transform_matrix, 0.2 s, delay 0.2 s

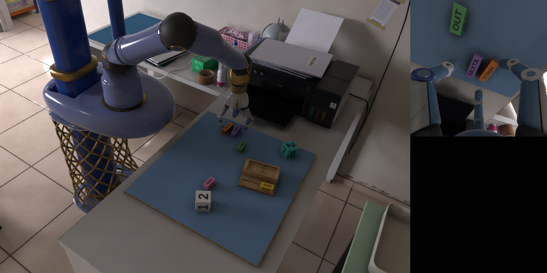R 431 186 63, 1 -1 -100, -99 13 -1, 83, tips 0 -49 147, 43 25 147, -43 25 147. Base. Camera 777 -775 872, -33 68 -66, 88 47 4
matrix: -0.129 -0.992 0.005 0.431 -0.992 0.129 -0.006 0.186 0.005 -0.006 -1.000 0.063; gripper: 0.083; thumb: 0.000 -0.049 0.147; index: 0.043 0.025 0.147; middle: -0.043 0.025 0.147
base: 0.000 0.000 0.000

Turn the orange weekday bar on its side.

matrix: -0.138 -0.990 0.007 0.429 -0.990 0.138 0.002 0.184 -0.003 -0.007 -1.000 0.039; gripper: 0.065; thumb: 0.000 -0.039 0.147; index: 0.034 0.019 0.147; middle: -0.034 0.020 0.147
